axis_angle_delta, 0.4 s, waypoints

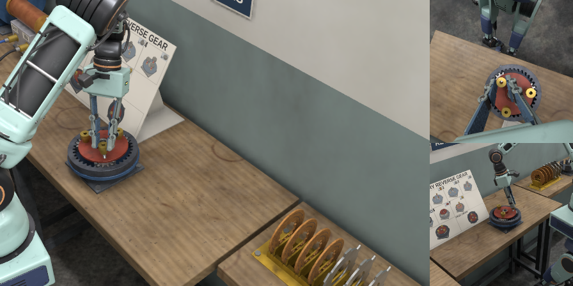R 343 200 126, -23 -22 -95, -70 71 0, 25. Base. Camera -28 -714 934, 48 61 -64, 82 -57 7

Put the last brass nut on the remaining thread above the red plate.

position: 0.1 0.0 -0.3; rotation: 0.25 -0.52 -0.82 0.1; gripper: 1.5
